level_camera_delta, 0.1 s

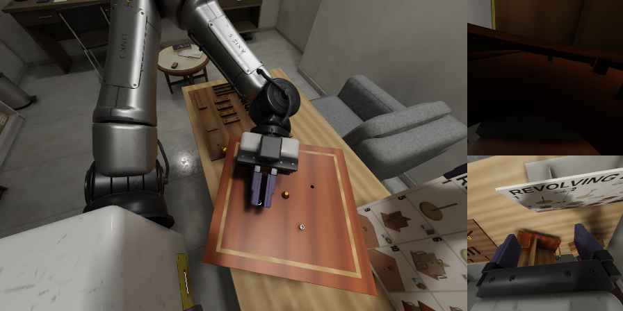R 440 275 87, 0 100 0, 33 0 -95, 94. L 44 264 82, -18 31 -93, 98 0 -19, 8. Base. Head 71 58. Camera 574, 0 85 53, 100 0 0

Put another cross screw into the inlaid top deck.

R500500500 L499505501500500500492 B500500500
